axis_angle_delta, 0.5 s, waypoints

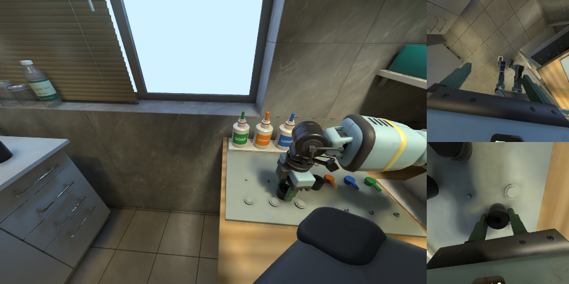R 334 -407 35, 0 0 -100, -86 50 0, 44. L 362 236 351, 0 0 -100, 0 -100 0, 110. Base. Head -33 36. Camera 209 -47 457, 68 -44 -59, -54 -84 0

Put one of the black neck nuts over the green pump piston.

right position: 0.0 0.0 1.3; gripper: 3.8
base: 0.0 0.0 0.0
